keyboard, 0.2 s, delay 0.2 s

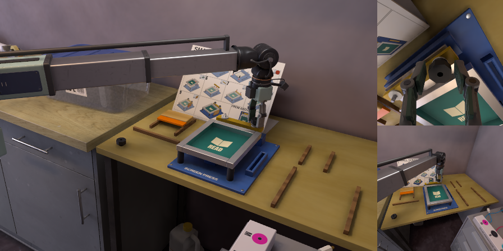R 255 549 1147, 0 100 0, 39 0 -92, 43. Base. Camera 644, 2 45 89, 100 -4 0

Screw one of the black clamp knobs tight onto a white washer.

> q14
